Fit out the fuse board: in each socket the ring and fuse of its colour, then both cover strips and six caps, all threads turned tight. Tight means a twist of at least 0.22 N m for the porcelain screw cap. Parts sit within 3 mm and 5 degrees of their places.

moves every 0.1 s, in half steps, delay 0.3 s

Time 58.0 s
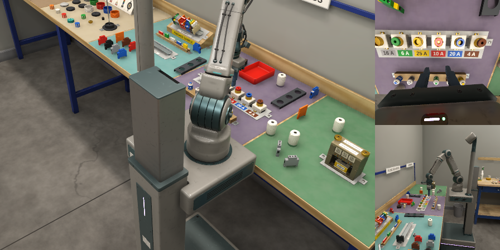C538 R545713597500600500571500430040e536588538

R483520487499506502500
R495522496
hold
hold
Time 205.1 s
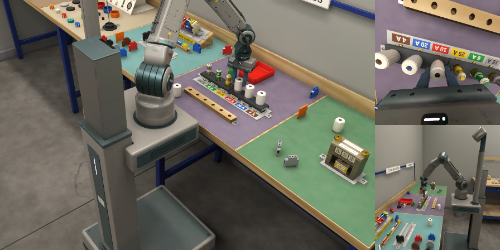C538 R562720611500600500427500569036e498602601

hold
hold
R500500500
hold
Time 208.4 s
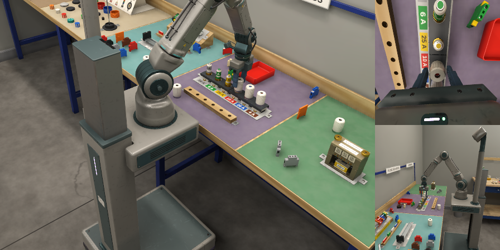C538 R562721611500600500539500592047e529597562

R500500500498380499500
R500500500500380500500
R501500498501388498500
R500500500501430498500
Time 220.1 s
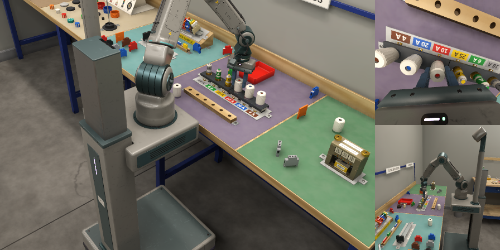C538 R562722611500600500416500554036e500602600

hold
R501500498501508498500
hold
hold
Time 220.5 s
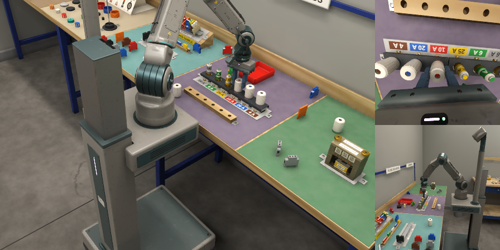C538 R562722611500600500424500565036e499603601

R501500498500504500514
hold
R500500500
hold
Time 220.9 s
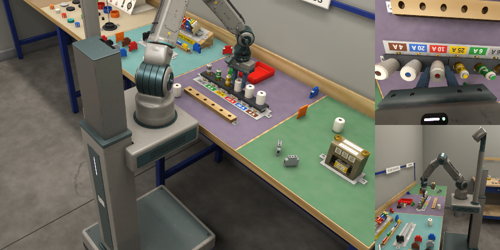C538 R562722611500600500425500566049e499603601

R500486500498492499500
R501458498498478499500
R512444487500452500500
R531450465500418500500
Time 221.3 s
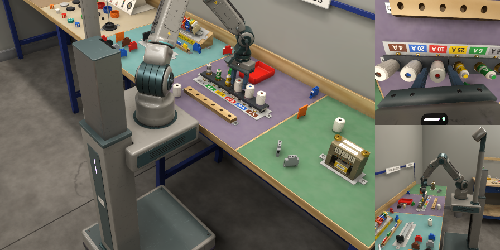C538 R562721611500600500424500565050e499603601

R548476449500396500500
R551504444500388500500
R537524457498386499500
R518536480498386499500
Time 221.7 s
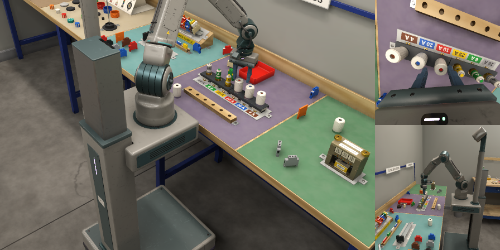C538 R567712604500600500401500517050e502596591

R503538497500408500500
R499534502500448500500
R500524500500480500500
R498510499500494500500
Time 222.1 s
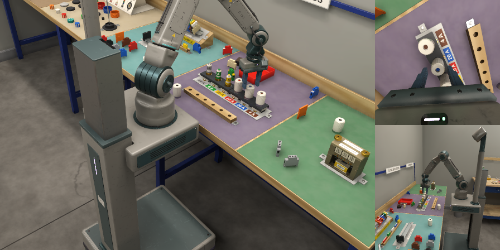C538 R572719599500600500418500442050e513597584

R498502499
hold
hold
R500500500500500500481
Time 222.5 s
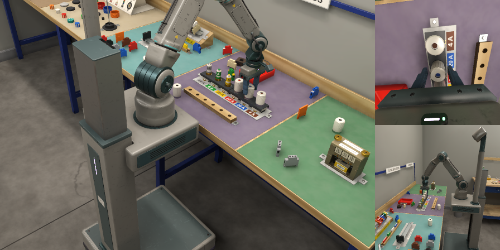C538 R572722599500600500424500435050e515598585

hold
hold
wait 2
R501500498500500500492
R501500498500512500500
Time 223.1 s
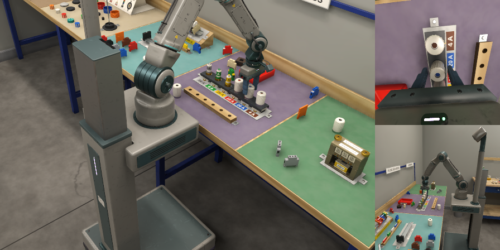C538 R572722599500600500424500435036e515598585

R501500498500534500500
R501500498500546500500
R500500500500548500500
R500500500500542500500
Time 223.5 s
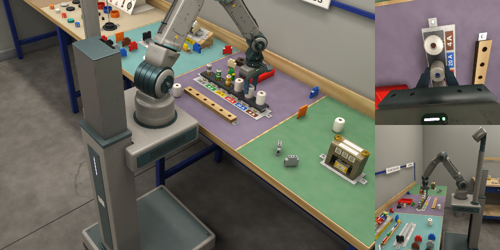C538 R572722599500600500416500446036e515598586

R500500500502534499500
R500500500502524499500
hold
hold
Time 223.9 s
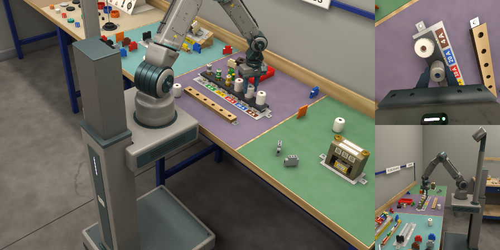C538 R572722599500600500404500470036e513599588

R500500500500510500500
R500500500500520500500
R500500500500522500500
R501500498501520498500
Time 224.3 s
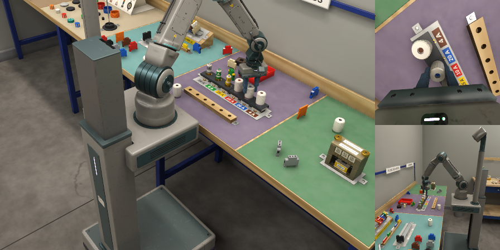C538 R572722599500600500403500475036e513599589

hold
R501500498
hold
hold
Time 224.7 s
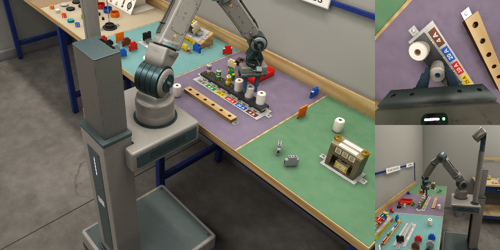C538 R572722599500600500401500485036e512600590

R501500498500504500511
hold
hold
hold
R499484502500496500500
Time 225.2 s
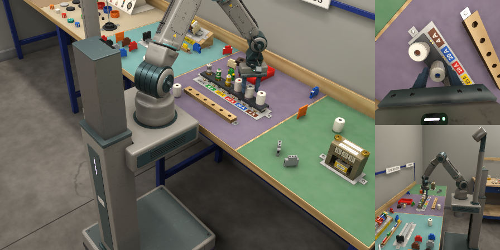C538 R572722599500600500401500486047e512600590

R499456502500488500500
R480444513500472500500
R442454537500450500500
R410474560500436500500
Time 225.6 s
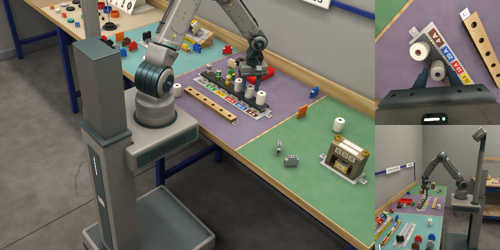C538 R572716599500600500402500480047e510598588

R395488568500432500500
R391496569500432500500
R389500570500432500500
R391500571500432500500
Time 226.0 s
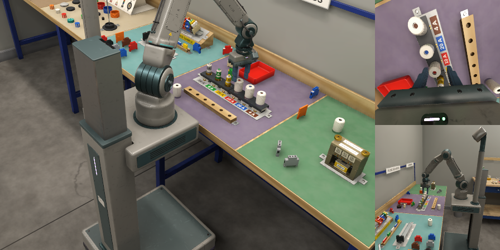C538 R553711611500600500422500438047e499591583

R391500569499432502500
R391500569499432502500
R389500570500432500500
R389500570500432500500
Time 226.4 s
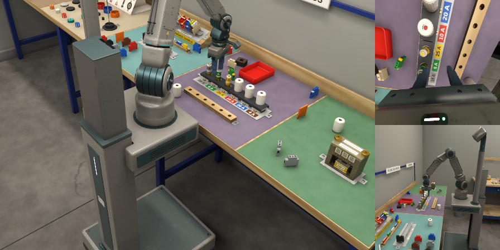C538 R529711626500600500462500407047e490588582

R391500569500432500500
R391500569499432502500
R389500570499432502500
R391500571502432501500
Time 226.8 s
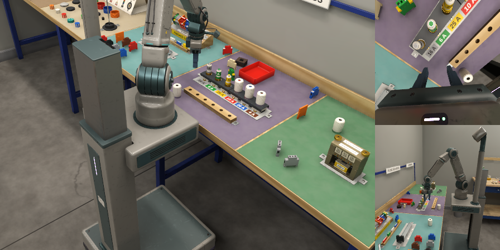C538 R506711641501600500512500401047e483589585

R391500569502432501500
R389500568499432502500e467524536
R389500568499432502500
R394502566500432500500
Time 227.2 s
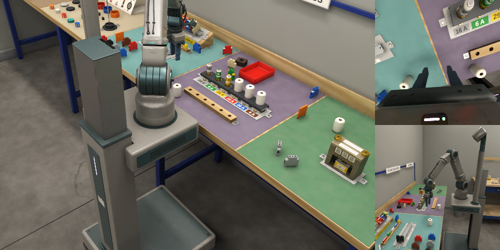C538 R485711654501600500555500416047e477592591

R406506561502432501500
R424514549502432501500
R446524535502432501500
R470528518500448500500
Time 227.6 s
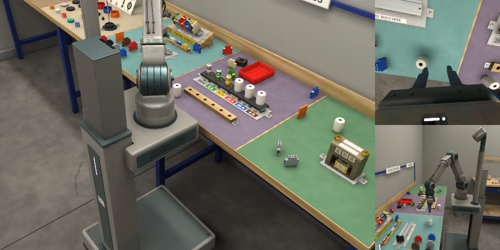C538 R463711668500600499589499454047e470599600

R490526506500474500500
R500520500
hold
hold
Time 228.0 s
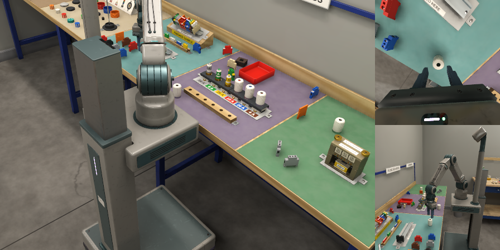C538 R455717673501600499599499489047e469604606

hold
R504518499499500502507
R506538500
R506546500
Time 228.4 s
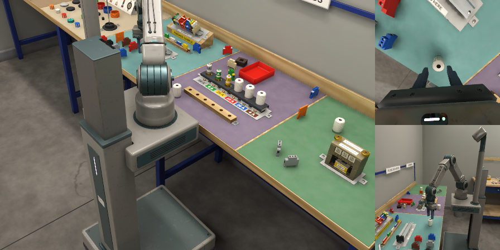C538 R455718673500600500599500490047e470604606

R502540499
R501532498
R500524500
R500514500
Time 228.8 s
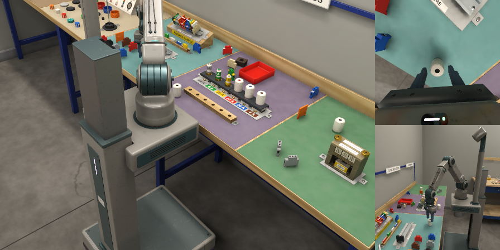C538 R456727673500600499599500490054e470608610

hold
hold
hold
hold
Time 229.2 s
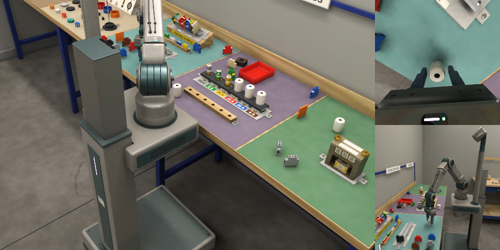C538 R456730673500600500599500490054e470610612

R500500500500500500460
R500500500500500500460
R500500500500500500460
R501500498500500500490
R501484498500500500490
R500458500500500500490
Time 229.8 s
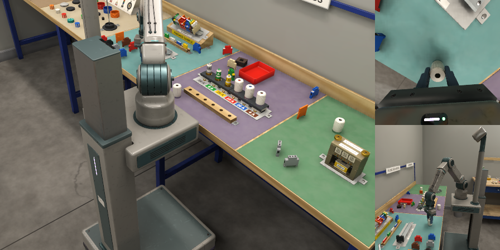C538 R456730673500600500599500490036e470610612

R502430499502490499500
R507408496501472498500
R526400489500448500500
R557410477500426500500
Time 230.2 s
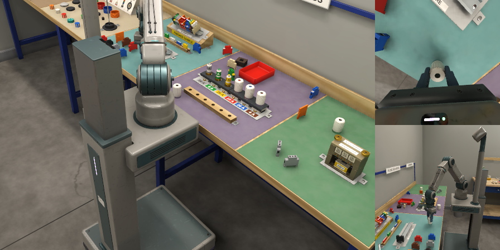C538 R456719672500600501600500495036e470606608

R586436462500414500500
R602466454500410500500
R612488451501410498500
R614498449501410498500
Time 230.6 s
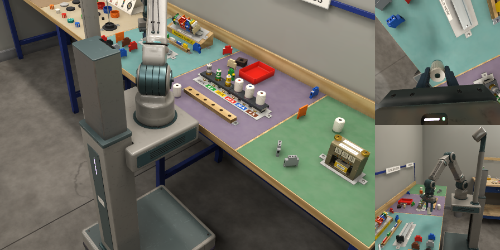C538 R467704668500600501591500541036e481596596

R612500449499408498500
R612500449501408498500
R614500449501408498500
R614500449501410498500
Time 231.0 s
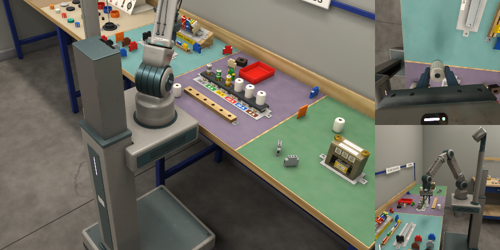C538 R494702656500600500538500593036e495592586

R614500449499410498500e549498460
R612500449499408498500e549500460
R607500451501408498500e553504459
R598502455500408500500e555508461
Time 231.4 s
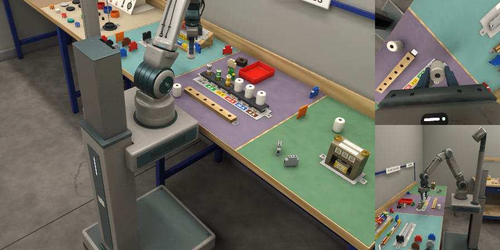C538 R518702645500600500472500596036e507590577

R581504465500408500500
R560508473501408498500e553518467
R538512484501430498500e552522471
R517518492500466500500e540520484
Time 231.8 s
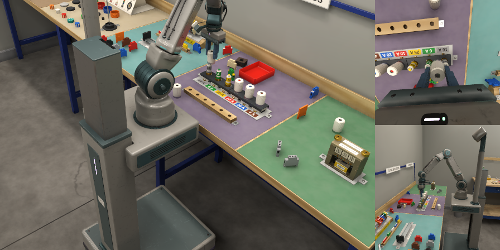C538 R537703636500600500418500557036e518592569

R504516499e522512496
R498508499e508504500
hold
hold
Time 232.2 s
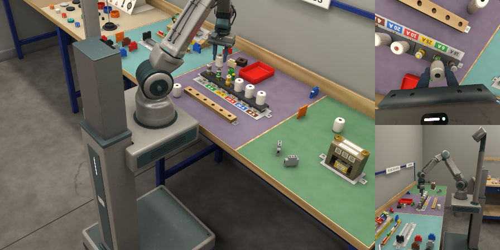C538 R541706635500600500407500536036e526596565

R500500500
R502504501
R502512499e510508501
R502524499e523516500
R502540499e529524506
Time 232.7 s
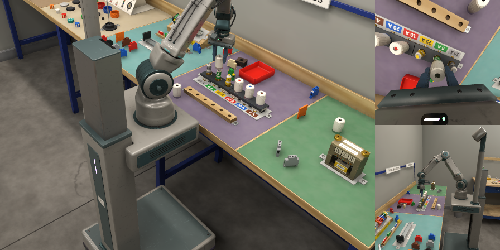C538 R541707635500600500407500536036e527596565

R502546501e525524513
R499544502
R500532500
R501524498
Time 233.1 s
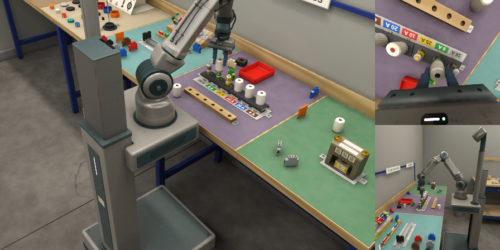C538 R541713634500600500407500536036e532601567

R500516500
R498510499
R501506498499500498500
hold
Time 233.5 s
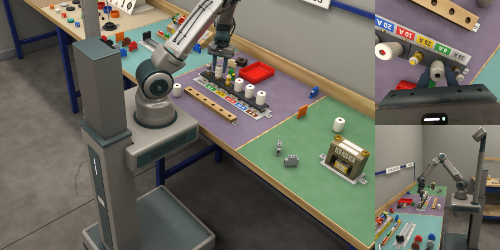C538 R542720634500600500407500536036e534603569

hold
R502506499500548500500
R501508498500598500500
R501508498500620500500
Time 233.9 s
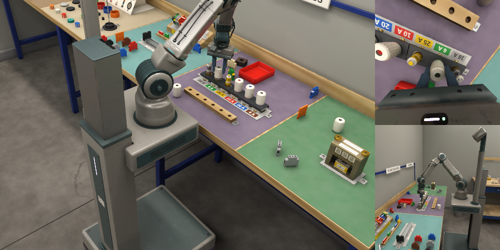C538 R541720635500600500407500536036e534603569

R501508498499622502500
R501508498499622502500
R501508498499622502500
R501508496499624502500
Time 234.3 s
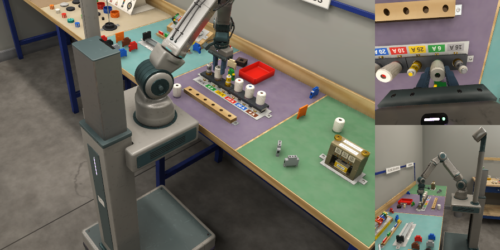C538 R541720635501600500450500587036e527599574

R501508496501624502500
R501508496501622502500
R501506496501622502500
R499506496501624502500
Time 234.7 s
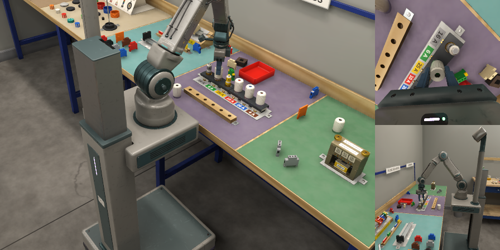C538 R541720635501600500547500588036e519597579

R499506496501622502500
R499506496501622502500
R499506496501622502500
R499506496501624502500
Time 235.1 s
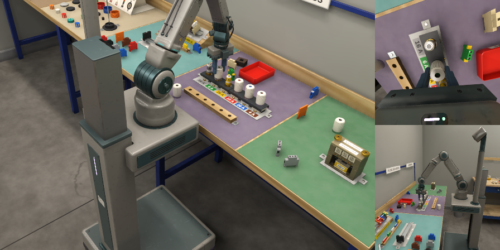C538 R541720635501600500596499530036e512596584

R499506496501624502500
R499506496501622502500
R499506498501622502500
R499506498501622502500
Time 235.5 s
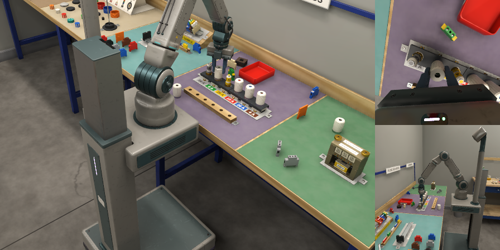C538 R541720635501600500583499444036e505596589

R499506498501622502500
R499506498504622501500
R499506498504624501500
R501506498502624501500
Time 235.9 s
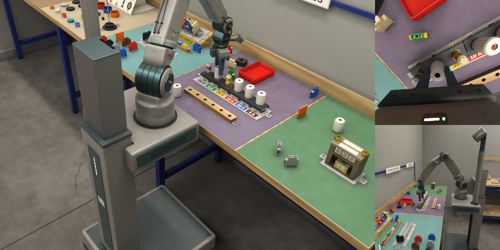C538 R541720635501600499508499400036e498597594

R501506498502622501500
R501506498502622499500
R501506498502622499500
R501504498502622499500e460520532
